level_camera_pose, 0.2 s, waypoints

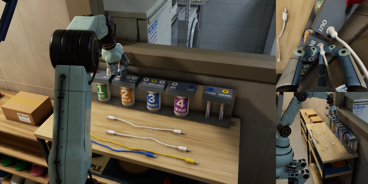R -114 539 955, 15 95 28, 32 -32 89, 13, tips 0 -14 145, 13 7 145, -13 7 145. Base. Camera 718, -3 57 82, 100 5 0
R471635489515595528532468589013t500500500i500500500m500500500 B500500500

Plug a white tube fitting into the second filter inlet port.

R471635489511596527533471590026t500493502i505503502m496503501
